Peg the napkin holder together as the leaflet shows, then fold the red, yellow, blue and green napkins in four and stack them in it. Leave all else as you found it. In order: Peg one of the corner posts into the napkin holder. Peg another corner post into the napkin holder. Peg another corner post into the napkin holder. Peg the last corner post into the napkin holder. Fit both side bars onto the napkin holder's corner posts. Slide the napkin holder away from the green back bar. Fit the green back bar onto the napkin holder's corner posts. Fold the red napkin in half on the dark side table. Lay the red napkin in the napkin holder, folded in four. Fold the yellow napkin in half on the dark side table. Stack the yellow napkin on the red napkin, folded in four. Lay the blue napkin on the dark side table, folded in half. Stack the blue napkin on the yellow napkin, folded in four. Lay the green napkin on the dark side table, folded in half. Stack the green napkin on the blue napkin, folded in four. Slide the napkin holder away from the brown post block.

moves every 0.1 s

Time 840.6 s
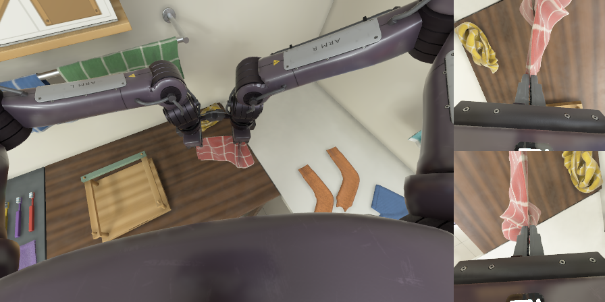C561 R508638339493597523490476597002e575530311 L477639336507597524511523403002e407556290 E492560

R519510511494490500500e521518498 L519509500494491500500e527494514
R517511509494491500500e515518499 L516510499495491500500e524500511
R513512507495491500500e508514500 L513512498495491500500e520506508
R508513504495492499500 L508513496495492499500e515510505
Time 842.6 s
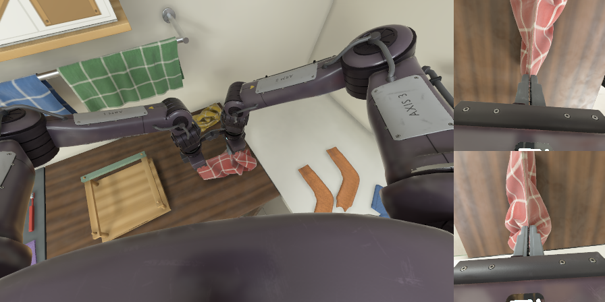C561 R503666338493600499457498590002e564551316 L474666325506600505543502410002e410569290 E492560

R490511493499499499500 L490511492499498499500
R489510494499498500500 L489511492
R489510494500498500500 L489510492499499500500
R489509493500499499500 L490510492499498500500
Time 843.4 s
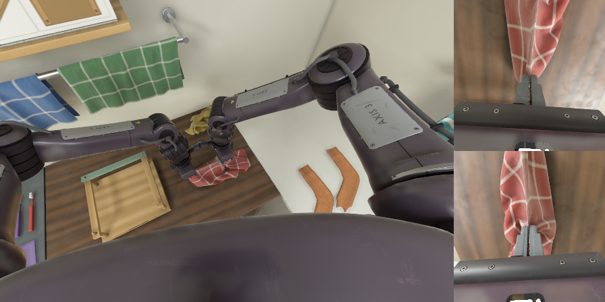C561 R493675333494600497454500589002e552558316 L465675318507600503546499411002e402572284 E492560

R488506492 L487507492
R488506492 L487507492
R488506493 L487506492
R488506492 L487506492
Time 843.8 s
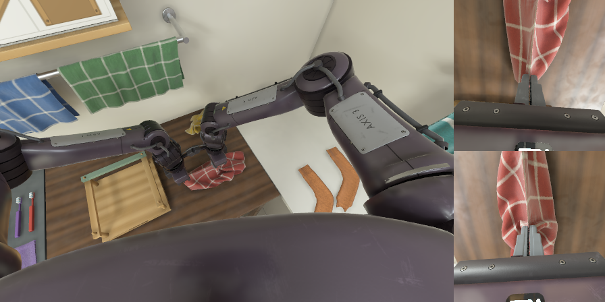C561 R487679330494600497454500589002e547562315 L458679315507600503546499411002e398573280 E492560

R488506492 L487507492
R488507492 L487507492
R488506493 L487506492
R487506492 L487506492
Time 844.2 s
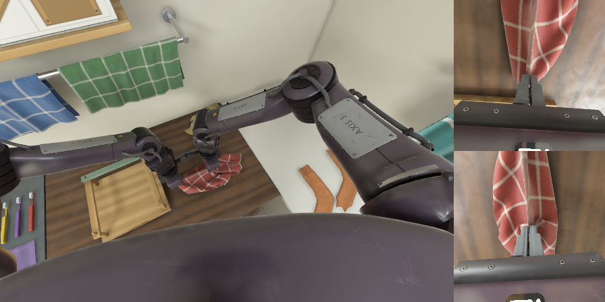C561 R482682327494600497454500589002e542565313 L453682312507600503546499411002e394573276 E492560

R488506492 L488506492
R488506492 L487506492
R489506493 L488506492
R492504494 L491504494
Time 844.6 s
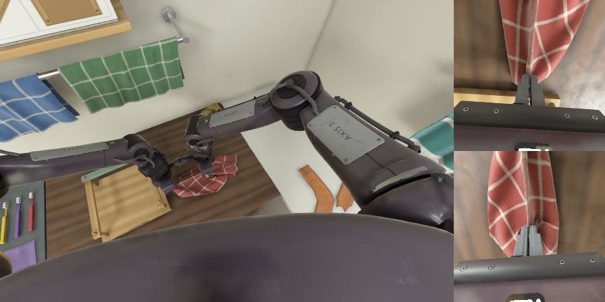C561 R476685324494600497454500589002e537569311 L447685309507600503546499411002e391574273 E492560

R495502496 L495502496
L498501498
hold
R501499499
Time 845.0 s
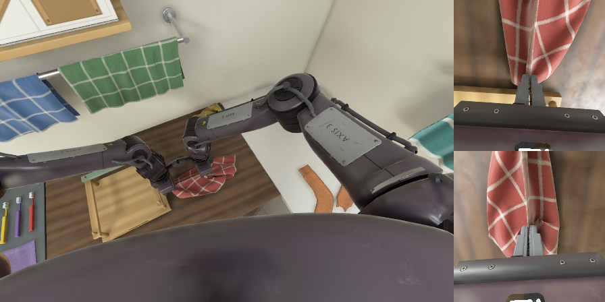C561 R474686323494600497454500589002e535569311 L446686309507600503546499411002e390574272 E492560

hold
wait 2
R502499499
R503499499
hold
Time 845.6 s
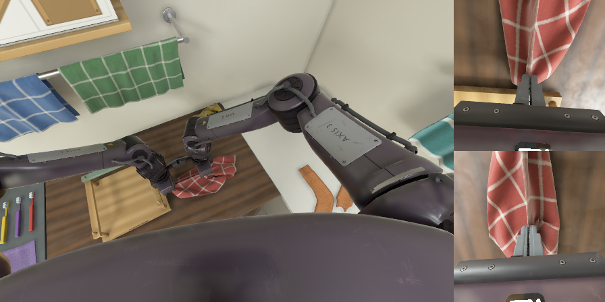C561 R474686323494600497454500589002e536569311 L446686309507600503546499411002e390574272 E492560

hold
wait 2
R501498499500500500510
R502497499500500500529
R503494500
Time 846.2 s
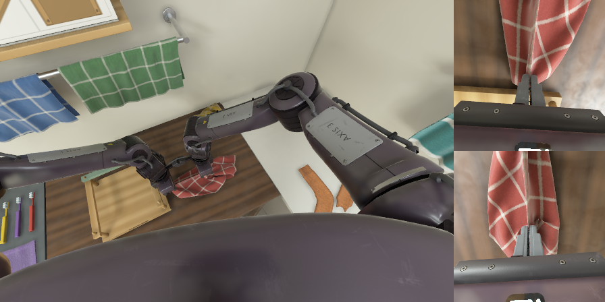C561 R475685323494600497454500589002e536569311 L446686309507600503546499411002e390574272 E492560

R503491500500500500534
R505486501
R508483502500500500518e506487505
R512483504e510485505
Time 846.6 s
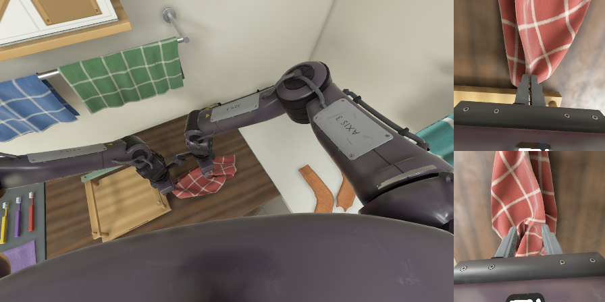C561 R477679324494600497454500589040e539565313 L445686309507600503546499411002e390574272 E492560

R516484506e513487505
R523487509501499499500
R530491512
R532493514501500499500
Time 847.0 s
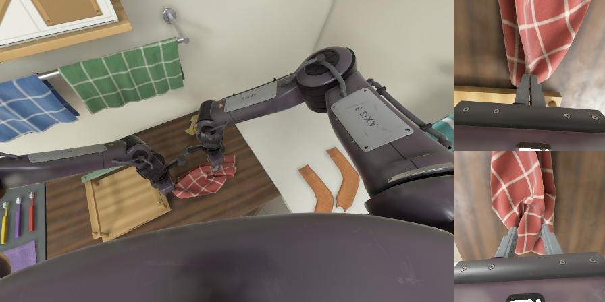C561 R488674329495600498454500589040e547559315 L446686309507600503546499411002e390574272 E492560

R533494513
R533494513501500498500
R533494513e518490501
R532493513500500498500e517490500
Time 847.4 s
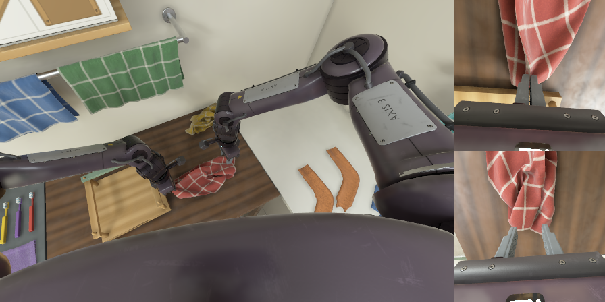C561 R502671336497600499454500589040e557555316 L445686308507600503546499411002e390574272 E492560

R533493514e518493500
R533494513501500499500e522498499
R532495512501500499500e522501498
R524496509501500499500e515501498
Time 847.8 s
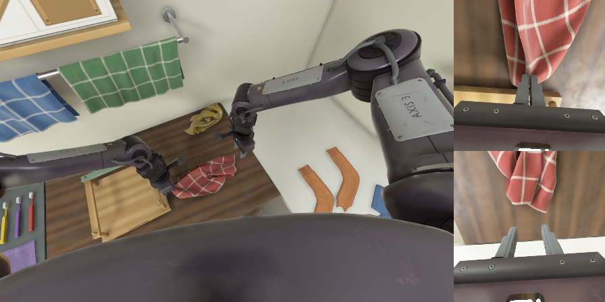C561 R515669342499600500454500589040e567553315 L445686308507600503546499411002e390574271 E492560

R516496506
R508498502500500499500
R502499500
hold
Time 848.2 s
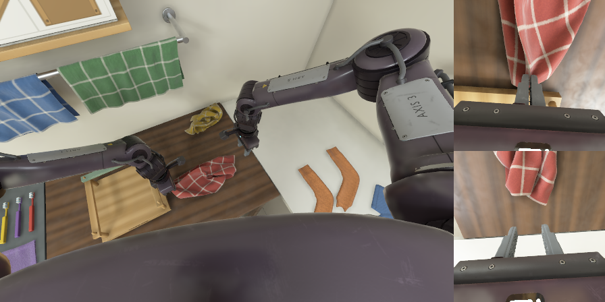C561 R518669343500600500454500589040e569552315 L445686308507600503546499411002e390574272 E492560

L500499499
hold
R501499499500500500494
R498502497
R494506495500500500493
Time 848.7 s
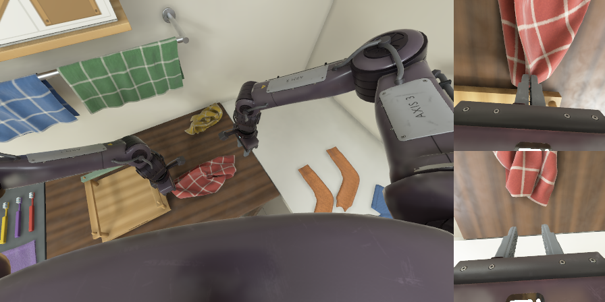C561 R517669343500600500454500589040e569553315 L445686308507600503546499411002e389574271 E492560

R491512491
R488516488501500500493
R486518487
R485518487500500500493
